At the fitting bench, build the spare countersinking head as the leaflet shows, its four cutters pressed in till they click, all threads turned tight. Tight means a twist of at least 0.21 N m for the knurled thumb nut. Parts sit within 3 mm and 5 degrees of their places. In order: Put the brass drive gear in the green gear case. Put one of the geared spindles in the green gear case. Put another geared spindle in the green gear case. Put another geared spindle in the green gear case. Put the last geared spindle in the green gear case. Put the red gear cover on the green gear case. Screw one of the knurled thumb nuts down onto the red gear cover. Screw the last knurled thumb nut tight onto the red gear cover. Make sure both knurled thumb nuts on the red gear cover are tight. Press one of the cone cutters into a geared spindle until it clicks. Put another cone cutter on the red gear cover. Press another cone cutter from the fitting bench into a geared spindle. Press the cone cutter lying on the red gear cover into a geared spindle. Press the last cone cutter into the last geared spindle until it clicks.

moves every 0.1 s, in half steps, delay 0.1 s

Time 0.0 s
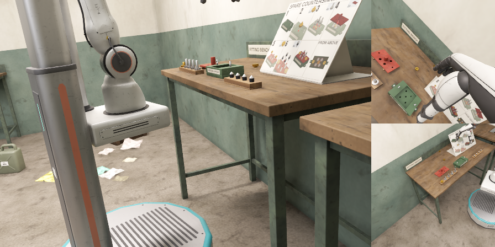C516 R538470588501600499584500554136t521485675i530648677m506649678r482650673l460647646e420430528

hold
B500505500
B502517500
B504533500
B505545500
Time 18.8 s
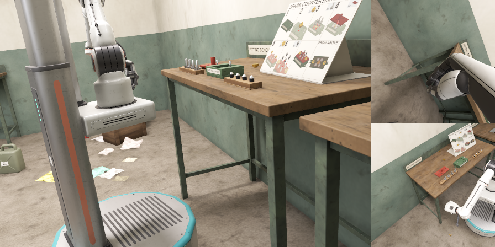C516 R413566704528592474581491557004t521551678i534586681m508567671r486558586l470557578e401449618

Rt501451498i491546496m501498446r500501505l500499505
Rt502465495i493531494r500500503l500499505
Rt502479496i493514496r500500503l500500503
Rt500488497i496507498m501503495r500499502l500500502
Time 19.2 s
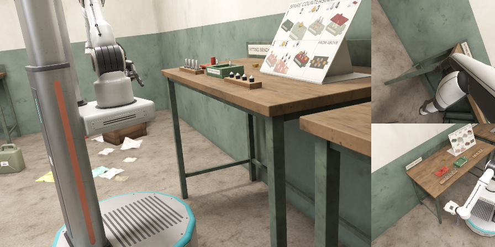C516 R413566704528592474582491557087t522493677i525645678m508559610r486558591l470556584e401449618

Rm501503496r500499502
hold
R501502498
R501508498e499512502
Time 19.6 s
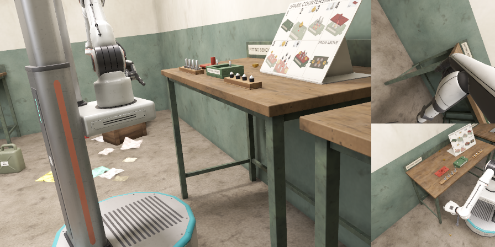C516 R413566704528592474582491557099t521484675i522647677m509562606r486557593l469556585e401449618

R501514498e499520502
R501520498e499526502
R500526500e499530502
R501534498e499538502
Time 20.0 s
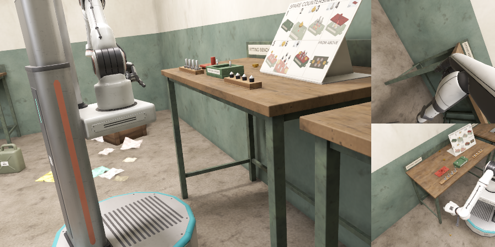C516 R414570704528592474582491557099t521484675i522647677m509562606r486557593l469556585e401454618

R501540498e499542502
R501546498e498546503
R500550497e498548506
R500548497e498546506
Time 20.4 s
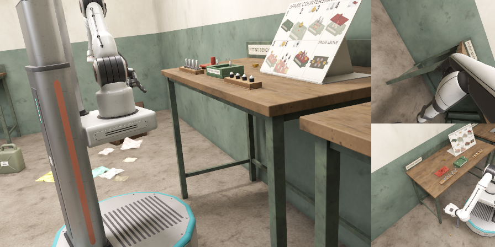C516 R414580704528592474582491557099t521484675i522647677m509562606r486557593l469556585e401463618

R501544498e498544503
R501538498e499542502
R501536498e499542502
R501538498e499542502
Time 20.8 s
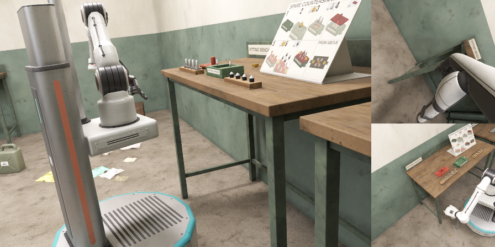C516 R414589704528592474582491557099t521484675i522647677m509562606r486557593l469556585e401472618

R501540498e499544502
R501542498e499544502
R500540500e499544502
R500542500e499544502
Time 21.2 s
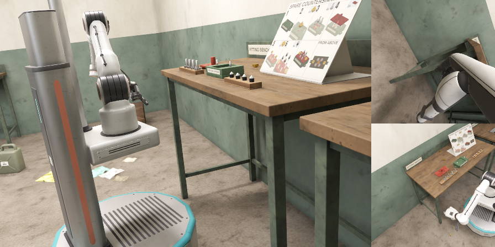C516 R414599704528592474581491557099t521484675i522647677m509562606r486557593l469556585e401481619

R500538497e499542502
R500538497e500542500
R501540498e499542502
R501542498e499544502
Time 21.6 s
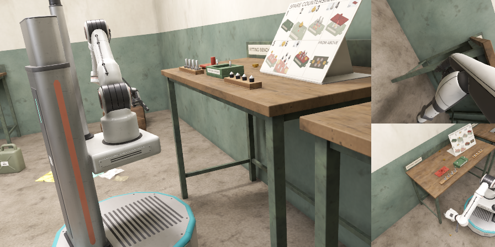C516 R413607704528592474581491557099t521484675i522647677m509562606r486557593l469556585e401490619

R501538498e499544502
R500540500e499544502
R500540500e499542502
R501540498e499542502
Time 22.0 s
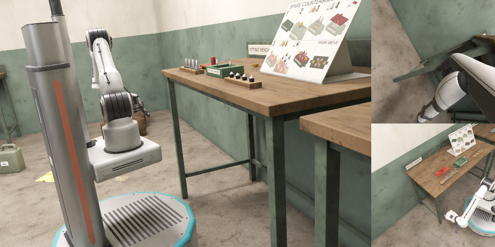C516 R413617704528592474581491557099t521484675i522647677m509562606r486557593l469556585e401500619

R501536498e500542500
R501540498e499544502
R501540498e499544502
R501542498e499544502
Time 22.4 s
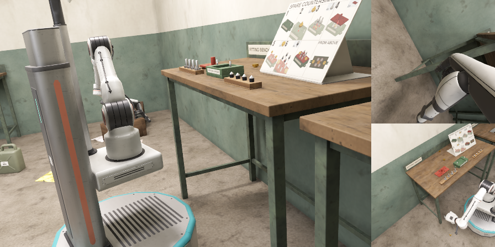C516 R414626704528592474582491557099t521484675i522647677m509562606r486557593l469556585e401509619

R500540500e499544502
R500542500e499544502
R501542498e499544502
R501540498e499542502
